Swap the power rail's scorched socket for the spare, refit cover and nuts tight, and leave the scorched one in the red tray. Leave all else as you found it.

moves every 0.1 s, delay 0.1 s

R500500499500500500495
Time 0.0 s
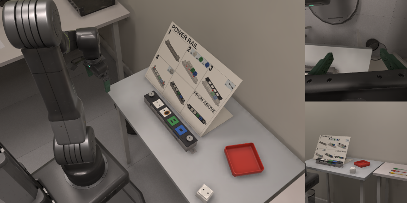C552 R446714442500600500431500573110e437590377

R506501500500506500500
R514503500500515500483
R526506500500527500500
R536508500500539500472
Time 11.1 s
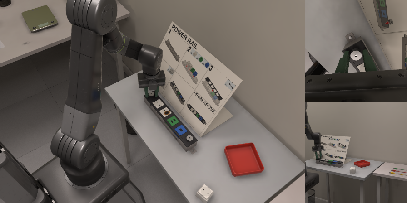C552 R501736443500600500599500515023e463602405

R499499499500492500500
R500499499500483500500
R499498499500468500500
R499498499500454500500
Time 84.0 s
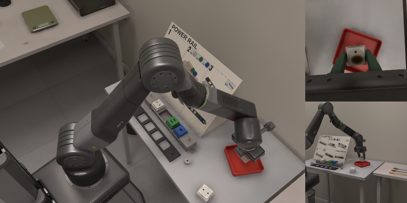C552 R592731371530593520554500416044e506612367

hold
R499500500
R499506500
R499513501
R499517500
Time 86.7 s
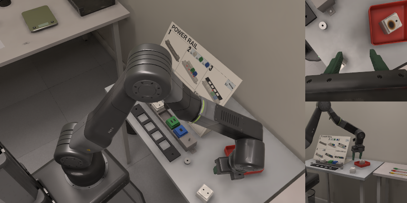C552 R564724348494597524598501519063e499607356

R463507472507456504500
R468514476508463503500
R480518485506477502500
R491517495502491501500
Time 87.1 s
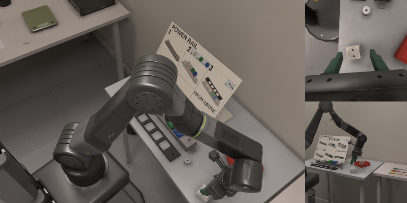C552 R549728337475593526571499571063e501609350

R497510500500498501500
hold
hold
R499507500
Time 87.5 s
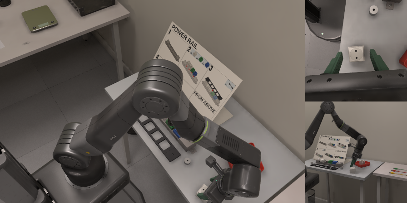C552 R548732337473593525568500573063e504611349

R499514500
R499517500
R499516500
R499514500
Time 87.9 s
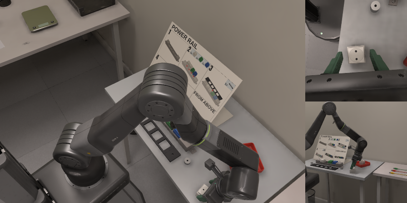C552 R548738337473593525568500573063e507613348

R499511500
R499506500
hold
hold
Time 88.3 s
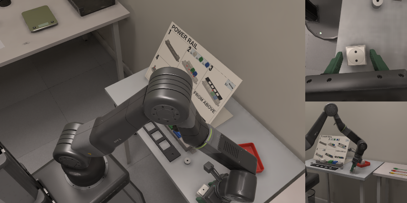C552 R548742336473593525568500573063e510616347

R499499500500500500460
R499499500500500500460
R499500500500500500460
R499499501500500500460
R499499501500500500490
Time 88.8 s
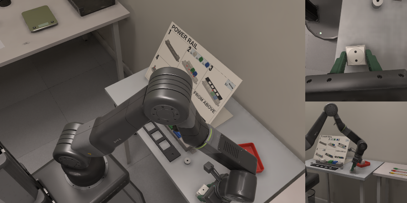C552 R548742336473593525568500573044e510616347

R499500500500500499490
R499500500500500499490
hold
R500494500
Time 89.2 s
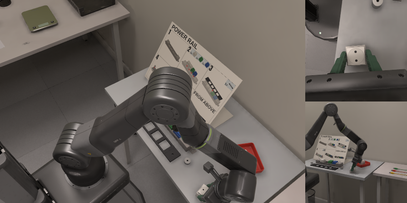C552 R548742336473593526568499573044e510616347

R500484500
R498470503
R496457507
R492457518500501500500
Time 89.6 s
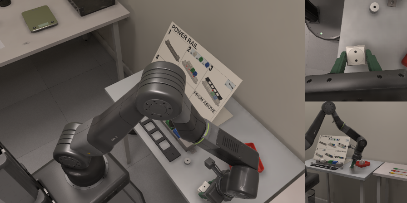C552 R548733337474593525568499573044e506612348

R486468534500503501500
R481482546500504501500
R480492551500504500500
R479498553500504500500
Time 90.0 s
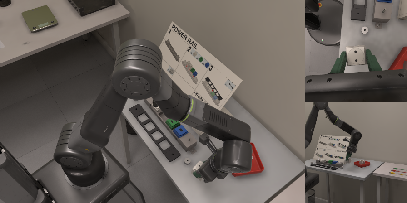C552 R542721352474593526571500570044e493603356

R479500553500504500500
R479499553501504500500
R479499553501504500500
R479499553501504500500
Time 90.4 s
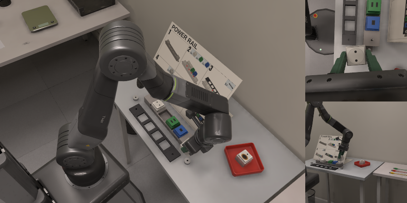C552 R534721375476593527575500566044e485599365

R479499553501504500500
R479499553500504500500
R479500553500504500500
R479500553501504500500
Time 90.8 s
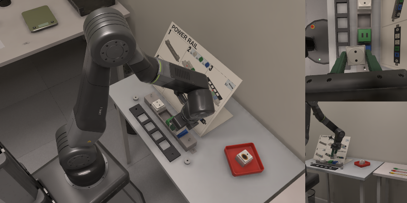C552 R525721398477593528579501561044e477596373

R479500553501505500500
R482509545501504500500
R487525532
R494533518501501500500
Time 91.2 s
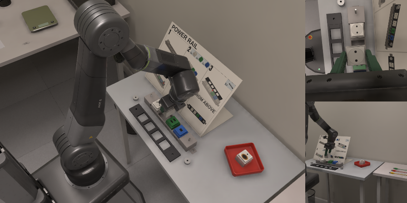C552 R517724419479593530582500557044e473596381

R498528507
R499516501
R500506499
hold
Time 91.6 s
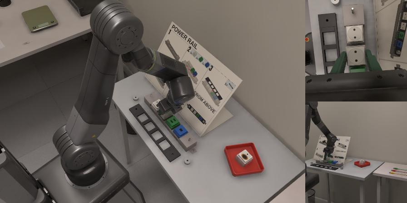C552 R516734422479593531583500556044e480601388

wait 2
R499500500
R499502500
R500505499
R500508499
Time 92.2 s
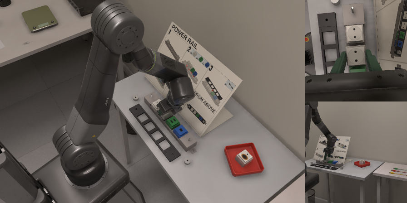C552 R516735422479593530583500556044e481601388

R500509500
R499509500
R499509500
R499508499
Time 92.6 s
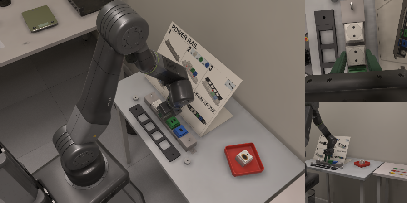C552 R516739422479593530583500556044e484603390

R499505499
hold
hold
R499501500500501500516
hold
